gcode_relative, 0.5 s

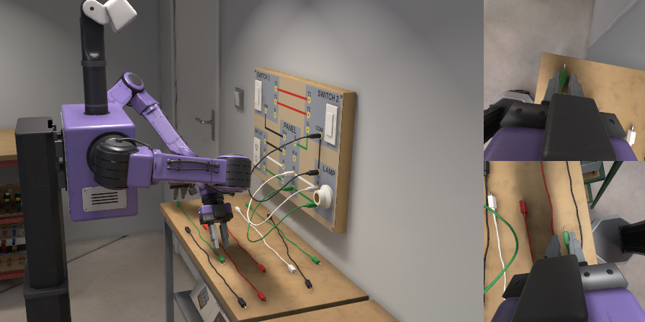R 387 -45 870, 1 -57 -82, -100 -2 0, 21. L 368 441 869, -1 57 -82, 100 2 0, 21. Camera -63 -1507 1563, 32 91 -27, 94 -33 2

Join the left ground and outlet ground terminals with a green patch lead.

T1 G91 G1 X-1.7 Y-1.5 Z-20.8 A0.0 B0.0 C1.0 S20.9
T2 G91 G1 X0.0 Y2.7 Z-19.1 A0.5 B-0.2 C1.0 S20.8
